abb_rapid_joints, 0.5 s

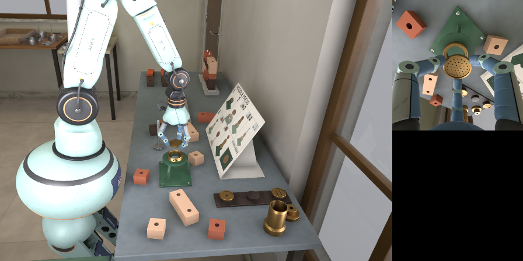R joints -12 8 140 -4 26 5, 289 62 146, 0 -1 -100, 98 17 0, 46, tips 0 -31 146, 27 15 146, -26 15 146. Torso joints 292. Base. Camera 236 -897 728, 11 87 -48, 99 -11 4
MoveAbsJ [-11.9,8.0,139.8,-4.0,25.8,5.5], vmax, fine, tool0;
g_MoveTo 45.7;
Set_thumb [0.0,-31.2,146.0];
Set_index [26.8,15.3,146.2];
Set_middle [-26.5,15.1,146.0];
Set_torso [292.5];
Set_base [0.0,0.0,0.0];

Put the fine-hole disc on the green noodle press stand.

MoveAbsJ [-11.3,13.7,141.2,-5.0,18.7,6.1], vmax, fine, tool0;
g_MoveTo 30.8;
Set_thumb [0.0,-22.5,143.1];
Set_index [15.5,8.6,141.7];
Set_middle [-15.4,8.9,141.5];
Set_base [-0.1,0.0,0.0];
